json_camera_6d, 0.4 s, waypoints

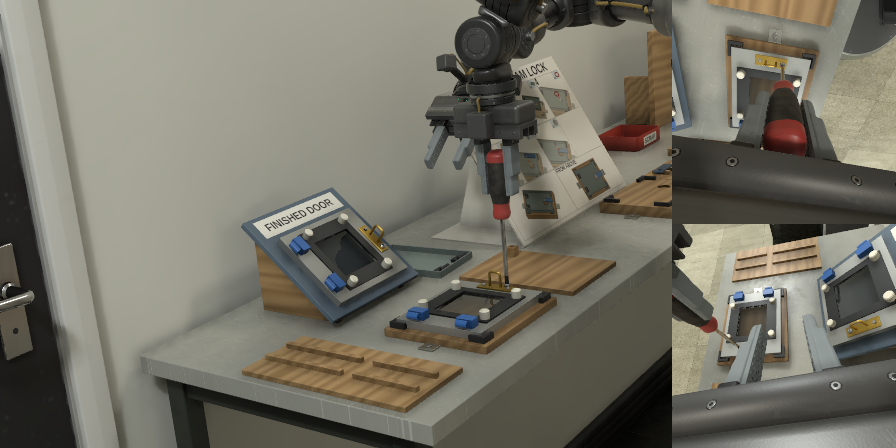R 168 -100 1659, -39 76 -53, -84 -6 54, 38. L 235 -55 1540, 12 96 25, 73 8 -67, 30. Base. Camera 560, -11 -96 -27
{"right": {"position": [0.168, -0.100, 1.659], "rotation": [-0.376, -0.652, -0.658, -0.842, -0.056, 0.537], "gripper": 0.038}, "left": {"position": [0.235, -0.055, 1.540], "rotation": [0.667, -0.262, 0.697, 0.735, 0.080, -0.673], "gripper": 0.030}, "base": [0.000, 0.000, 0.000]}

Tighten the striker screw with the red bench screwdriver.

{"right": {"position": [0.168, -0.099, 1.659], "rotation": [-0.376, -0.652, -0.659, -0.842, -0.056, 0.537], "gripper": 0.038}, "left": {"position": [0.234, -0.060, 1.539], "rotation": [0.521, -0.277, 0.807, 0.844, 0.026, -0.536], "gripper": 0.000}, "base": [0.000, 0.000, 0.000]}
